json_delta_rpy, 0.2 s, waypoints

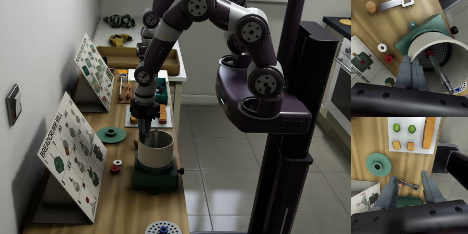R 400 -189 252, 0 1 -100, -97 -26 0, 46. L 417 108 158, 0 0 -100, -71 71 0, 5. Base. Camera 434 1261 869, -9 -87 -48, -100 7 7

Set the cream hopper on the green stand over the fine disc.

{"right": {"position": {"x": -0.2, "y": 0.7, "z": 0.2}, "rotation": {"roll": 0.1, "pitch": -0.1, "yaw": 0.0}}, "left": {"position": {"x": -1.0, "y": -0.5, "z": -10.8}, "rotation": {"roll": 0.2, "pitch": 0.3, "yaw": -0.6}, "grip": 0.00}, "base": {"forward": -0.2, "left": -0.1, "turn_left": 0.0}}
